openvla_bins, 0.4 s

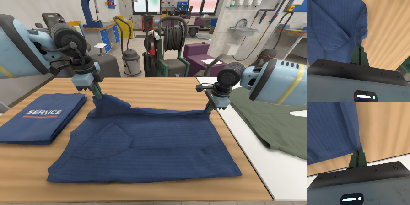R 274 39 522, -1 67 74, -3 -74 67, 3. L -231 -30 435, 0 67 74, -4 -74 67, 3. Base. Head 0 42. Camera 435, 0 -74 -67

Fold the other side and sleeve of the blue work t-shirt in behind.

128 113 144 128 128 128 0 127 113 145 128 128 128 2 105 127 128 128 128
